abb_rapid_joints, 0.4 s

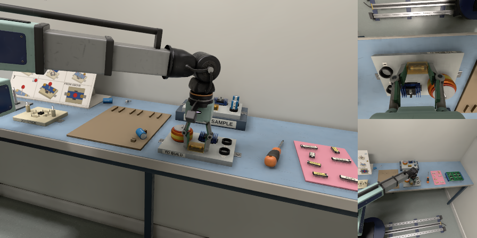R joints -33 84 113 113 0 -84 -57, 622 374 37, 0 0 -100, -100 0 0, 48. Torso joints 699. Base. Camera 734 -294 388, -23 90 -38, 96 27 6
MoveAbsJ [-33.2,83.7,113.4,113.4,-0.2,-83.7,-56.5], vmax, fine, tool0;
g_MoveTo 48.5;
Set_torso [699.2];
Set_base [0.0,0.0,0.0];

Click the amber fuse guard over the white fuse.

MoveAbsJ [-33.2,83.7,113.5,113.5,-0.2,-83.7,-57.0], vmax, fine, tool0;
g_MoveTo 63.4;
